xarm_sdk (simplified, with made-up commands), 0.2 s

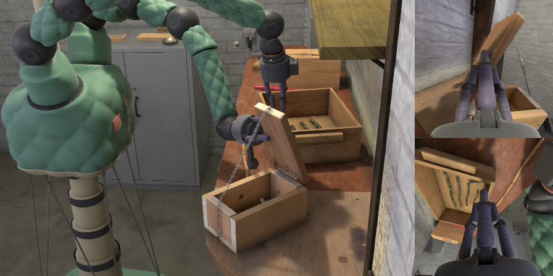R 686 -39 201, 10 16 -98, -49 -85 -19, 27. L 685 -258 214, 58 -75 32, -75 -35 56, 30. Camera 792 -1398 762, -21 87 -44, 98 21 -5
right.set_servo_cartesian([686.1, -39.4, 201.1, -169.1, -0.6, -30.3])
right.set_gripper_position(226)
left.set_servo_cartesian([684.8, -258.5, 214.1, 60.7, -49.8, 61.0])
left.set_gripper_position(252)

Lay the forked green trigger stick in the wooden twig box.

right.set_servo_cartesian([666.8, -93.6, 238.3, -169.6, -0.7, -31.8])
right.set_gripper_position(451)
left.set_servo_cartesian([685.2, -258.4, 214.1, 60.9, -49.4, 61.0])
left.set_gripper_position(2)
